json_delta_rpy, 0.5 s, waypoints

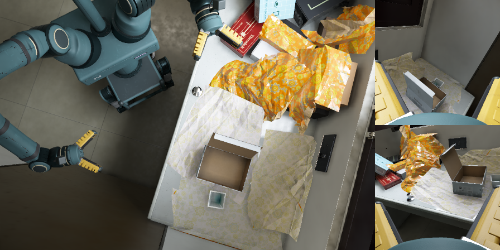R 504 -192 1093, 31 95 -8, 95 -31 -1, 87. L 447 292 1298, 98 -16 -7, -15 -98 12, 87. Camera 643 87 2060, -7 4 -100, 47 88 0

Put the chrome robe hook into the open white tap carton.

{"right": {"position": {"x": -24.3, "y": 114.1, "z": -50.5}, "rotation": {"roll": -12.9, "pitch": 6.5, "yaw": -7.0}, "grip": 0.89}, "left": {"position": {"x": 0.1, "y": 0.4, "z": -0.3}}}
